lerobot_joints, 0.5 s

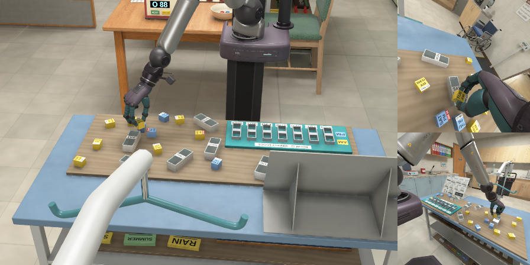R joints 34 49 -6 95 13 -1 -5, 520 -365 97, 1 0 -100, 71 -71 1, 21, tips 15 29 124, 24 65 125, 6 66 125, -10 42 56, -22 41 51. Torso joints 722. Base. Camera 1992 23 1037, -83 -10 -55, -11 99 0
{"j1.pos": 34.2, "j2.pos": 49.2, "j3.pos": -6.1, "j4.pos": 95.0, "j5.pos": 12.7, "j6.pos": -1.3, "j7.pos": -4.6, "grip.pos": 22, "thumb_x.pos": 15.0, "thumb_y.pos": 28.8, "thumb_z.pos": 124.4, "index_x.pos": 23.8, "index_y.pos": 65.0, "index_z.pos": 125.3, "middle_x.pos": 6.4, "middle_y.pos": 65.5, "middle_z.pos": 125.0, "ring_x.pos": -10.1, "ring_y.pos": 42.0, "ring_z.pos": 56.3, "little_x.pos": -21.9, "little_y.pos": 41.0, "little_z.pos": 51.2, "t1.pos": 722.1, "forward.pos": 0.0, "left.pos": 0.0, "turn_left.pos": 0.0}

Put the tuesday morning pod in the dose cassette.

{"j1.pos": -11.1, "j2.pos": 48.7, "j3.pos": -35.7, "j4.pos": 111.8, "j5.pos": 36.1, "j6.pos": -1.6, "j7.pos": 11.7, "grip.pos": 7, "thumb_x.pos": 15.8, "thumb_y.pos": 41.9, "thumb_z.pos": 120.9, "index_x.pos": 22.9, "index_y.pos": 58.7, "index_z.pos": 124.0, "middle_x.pos": 6.2, "middle_y.pos": 59.8, "middle_z.pos": 123.0, "ring_x.pos": -10.2, "ring_y.pos": 42.2, "ring_z.pos": 56.1, "little_x.pos": -21.1, "little_y.pos": 40.2, "little_z.pos": 51.8, "t1.pos": 722.1, "forward.pos": -0.1, "left.pos": 0.0, "turn_left.pos": 0.0}
